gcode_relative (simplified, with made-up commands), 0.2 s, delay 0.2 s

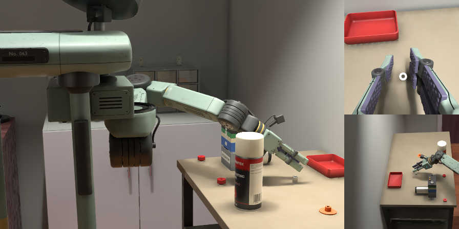R 728 58 65, 81 -7 -59, -10 -99 -2, 28. Base. Camera 93 -1206 486, 20 96 -20, 98 -20 -1

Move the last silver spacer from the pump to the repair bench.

G91 G1 X-1.5 Y1.5 Z10.8 A1.4 B6.9 C-3.5 S28.4
